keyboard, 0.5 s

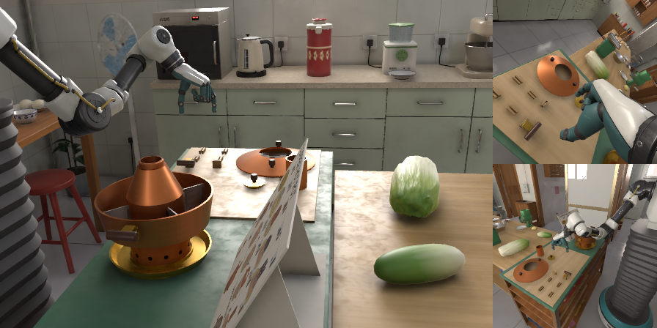R -156 355 1397, -2 100 -3, 100 2 6, 55, tips 15 -1 125, 15 95 125, 7 43 74, -10 40 66, -22 39 60. Base. Camera 567, -1 36 93, 100 4 0

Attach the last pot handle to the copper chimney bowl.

> a42 f98 w10 k8 e9 l1 x1
